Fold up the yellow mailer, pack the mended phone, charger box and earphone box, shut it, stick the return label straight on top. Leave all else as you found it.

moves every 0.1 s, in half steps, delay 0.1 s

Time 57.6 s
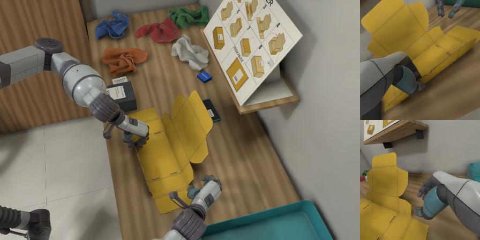C551 R517786412475571566588488546034t521531653i530585654m506585654e431766279 L454795459488599497403487479000t522454652i525436653m506437653e360745543

R501530525
R497556549
R475552558
R457524548
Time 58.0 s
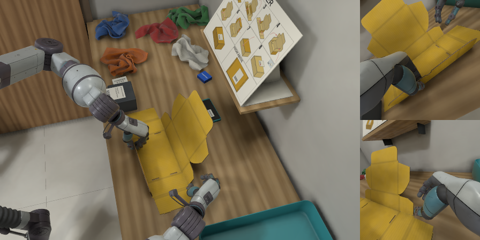C551 R516793418475571566588488546034t521531653i530585654m506585654e431769283 L454795459488599497403487479000t522454652i525436653m506437653e360745543

R443506519 L496520499
R437504495
R436502490
R435502501498500499500
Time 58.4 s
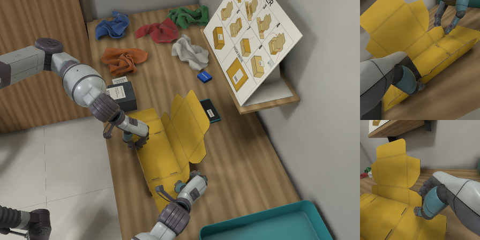C551 R504795421476571566588488546034t521531653i530586654m506585654e427773282 L454795459488599497403487479000t522454652i525436653m506437653e360745543

R437500518494500498500
R443500534491500495500i500498500
R457502548491502493500
R472504556491504493500
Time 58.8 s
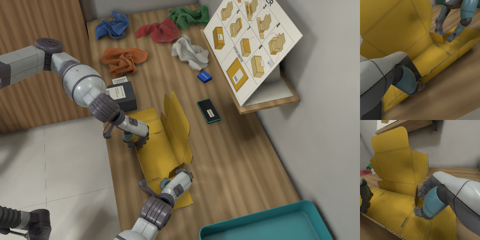C551 R491794425479574563588487545034t521531653i530586654m506585654e422776280 L454795459488599497403487479000t522454652i525436653m506437653e360745543

R486502556493504494500
R497500549494504492500e512518545
R502500530e511508528 Le500500500
Ri501501501
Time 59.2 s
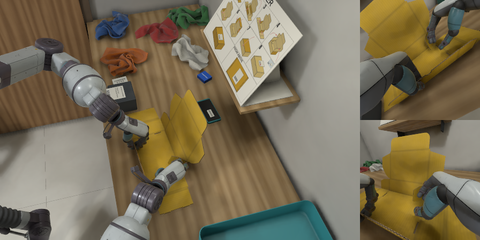C551 R489794435485578560589484543033t521531653i530584654m506585654e422782289 L454795459488599497403487479000t522454652i525436653m506437653e360745543

R504502501
hold
hold
R504504470503496505500
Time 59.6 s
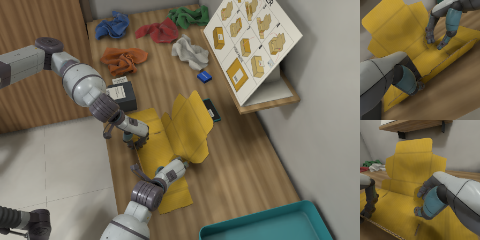C551 R489794436485578560589484543033t521531653i530585655m506585654e422782291 L454795459488599497403487479000t522454652i525436653m506437653e360744543

R503504438506494510500i499501500
R490498416509494511500
R471494411512496510500
R464490407510498507500
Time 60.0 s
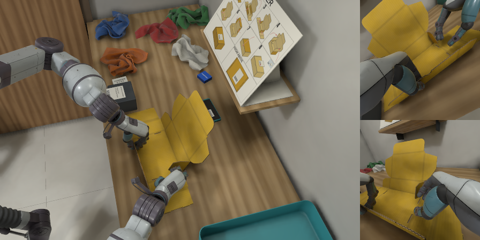C551 R487794423478574563588487545034t521531653i530585655m506585654e420777280 L454795459488599497403487479000t522454652i525436653m506437653e360744543

R464488407507498506500
R476486414501504511500
R483490427496512520500
R478494452493518525500
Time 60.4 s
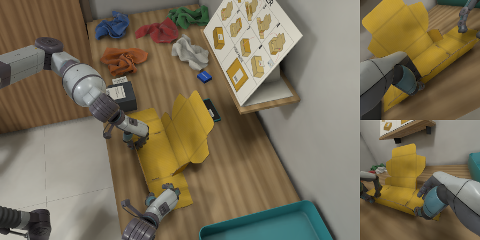C551 R480791404475571566590491543034t521531653i530586655m506585654e411767260 L454795459488599497403487479000t522454652i525436653m506437653e360744543

R467496476490520528500
R461498491489522532500e493498494
R460498493489522532500
R460498493489522530500
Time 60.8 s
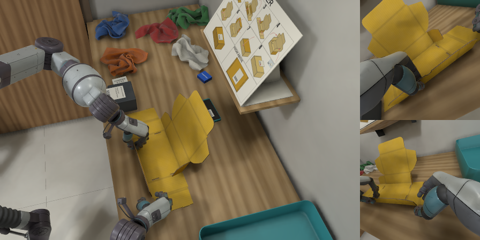C551 R473790399471569566595513528034t521531653i529586655m506585654e407764255 L454795459488599497403487479000t522454652i525436653m506437653e360744543

R459500497490520528500
R454508522492512521500
R456514546495500509500
R491516556500492500500
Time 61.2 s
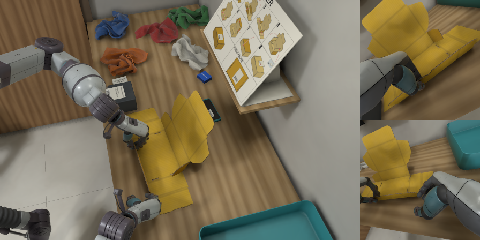C551 R463790400467568566594530516034t521531653i529586655m506585654e406767256 L454795459488599497403487479000t522454652i525436653m506437653e360744543

R532512549502488492500
R547508534505482483500i500500499
R540508522508476477500
R529508514510474474500
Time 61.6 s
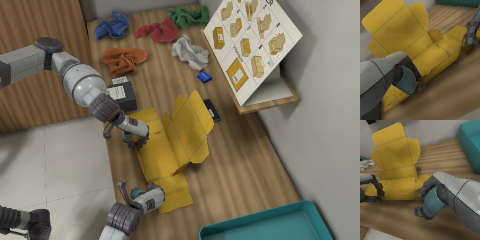C551 R467792409465569563594522527033t521531653i529584654m506585654e411772265 L454795459488599497403487479000t522454652i525436653m506437653e360744543

R524506511510472474500i501501500
R521506512511472474500
R520506516511472474500
R517508519511474474500i500502501
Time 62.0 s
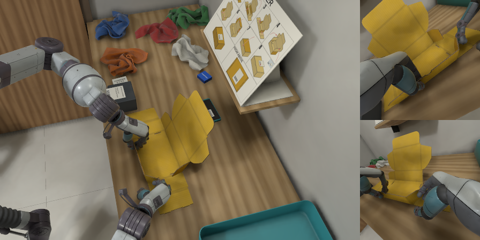C551 R472793412466571562588502547033t521531653i530585654m506585654e413770264 L454795459488599497403487479000t522454652i525436653m506437653e360744543

R516506523509474476500
R511508536507480481500
R505504549505488489500
R491502547498504506500
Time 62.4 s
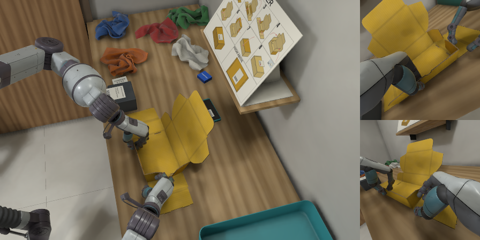C551 R474794418467573561579485560034t521531653i530585655m506585654e417769267 L454795459488599497403487479000t522454652i525436653m506437653e360744543

R485498539493520519500
R481498530491528524500
R478496525491528524500
R470496527492522521500
